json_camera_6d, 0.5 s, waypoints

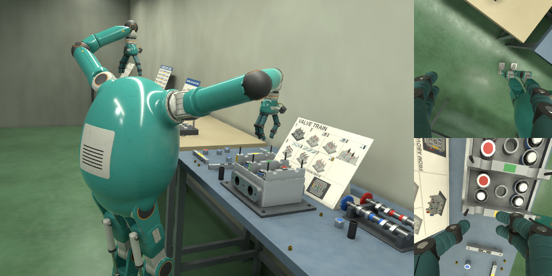R 244 -11 1426, -7 97 23, -81 8 -58, 38, tips 0 -28 145, 12 27 147, -12 27 147. L -421 -365 1929, -7 97 24, 81 20 -56, 126, tips 0 75 145, 12 -74 147, -12 -74 147. Base. Camera 1400, 7 -97 -24
{"right": {"position": [0.244, -0.011, 1.426], "rotation": [0.581, 0.230, -0.780, -0.810, 0.080, -0.580], "gripper": 0.038, "thumb": [0.000, -0.028, 0.145], "index": [0.012, 0.027, 0.147], "middle": [-0.012, 0.027, 0.147]}, "left": {"position": [-0.421, -0.365, 1.929], "rotation": [0.588, -0.157, 0.794, 0.806, 0.199, -0.557], "gripper": 0.126, "thumb": [0.000, 0.075, 0.145], "index": [0.012, -0.074, 0.147], "middle": [-0.012, -0.074, 0.147]}, "base": [0.000, 0.000, 0.000]}

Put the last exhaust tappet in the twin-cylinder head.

{"right": {"position": [0.154, -0.029, 1.589], "rotation": [0.770, 0.206, -0.604, -0.634, 0.135, -0.762], "gripper": 0.038, "thumb": [0.000, -0.027, 0.145], "index": [0.012, 0.027, 0.147], "middle": [-0.012, 0.027, 0.146]}, "left": {"position": [-0.421, -0.365, 1.929], "rotation": [0.588, -0.157, 0.794, 0.806, 0.198, -0.558], "gripper": 0.126, "thumb": [0.000, 0.075, 0.145], "index": [0.012, -0.074, 0.147], "middle": [-0.012, -0.074, 0.147]}, "base": [0.000, 0.000, 0.000]}
